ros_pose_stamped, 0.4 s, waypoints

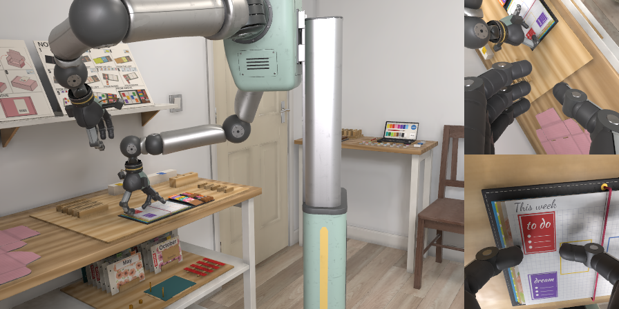R 527 -119 825, 0 -9 -100, -43 -90 8, 33, tips 0 -27 129, 23 100 132, 0 24 130, -23 99 133. L 490 154 1120, 7 -61 -79, -23 76 -60, 22, tips 0 21 145, 23 -19 146, 0 -19 146, -23 -19 147. Base. Camera -152 1266 1300, 23 -95 -19, -97 -23 -3
right_pose: {position: {x: 0.5274, y: -0.1193, z: 0.8247}, orientation: {x: 0.974, y: -0.220, z: 0.011, w: 0.042}}
right_gripper: {position: 0.0332}
right_thumb: {thumb_x: 0.0000, thumb_y: -0.0267, thumb_z: 0.1288}
right_index: {index_x: 0.0230, index_y: 0.1000, index_z: 0.1315}
right_middle: {middle_x: 0.0000, middle_y: 0.0242, middle_z: 0.1305}
right_ring: {ring_x: -0.0230, ring_y: 0.0988, ring_z: 0.1325}
left_pose: {position: {x: 0.4902, y: 0.1541, z: 1.1204}, orientation: {x: 0.122, y: -0.939, z: 0.322, w: 0.006}}
left_gripper: {position: 0.0223}
left_thumb: {thumb_x: 0.0000, thumb_y: 0.0211, thumb_z: 0.1451}
left_index: {index_x: 0.0230, index_y: -0.0187, index_z: 0.1462}
left_middle: {middle_x: 0.0000, middle_y: -0.0189, middle_z: 0.1461}
left_ring: {ring_x: -0.0230, ring_y: -0.0188, ring_z: 0.1467}
base: {forward: 0.0000, left: 0.0000, turn_left: 0.000}

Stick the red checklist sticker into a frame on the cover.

right_pose: {position: {x: 0.5281, y: -0.1366, z: 0.8310}, orientation: {x: 0.974, y: -0.220, z: 0.017, w: 0.056}}
right_gripper: {position: 0.0330}
right_thumb: {thumb_x: 0.0000, thumb_y: -0.0262, thumb_z: 0.1289}
right_index: {index_x: 0.0230, index_y: 0.1031, index_z: 0.1285}
right_middle: {middle_x: 0.0000, middle_y: 0.0241, middle_z: 0.1304}
right_ring: {ring_x: -0.0230, ring_y: 0.1019, ring_z: 0.1294}
left_pose: {position: {x: 0.4901, y: 0.1541, z: 1.1204}, orientation: {x: 0.122, y: -0.939, z: 0.322, w: 0.006}}
left_gripper: {position: 0.0225}
left_thumb: {thumb_x: 0.0000, thumb_y: 0.0206, thumb_z: 0.1449}
left_index: {index_x: 0.0230, index_y: -0.0188, index_z: 0.1461}
left_middle: {middle_x: 0.0000, middle_y: -0.0194, middle_z: 0.1461}
left_ring: {ring_x: -0.0230, ring_y: -0.0187, ring_z: 0.1468}
base: {forward: 0.0001, left: -0.0001, turn_left: 0.000}
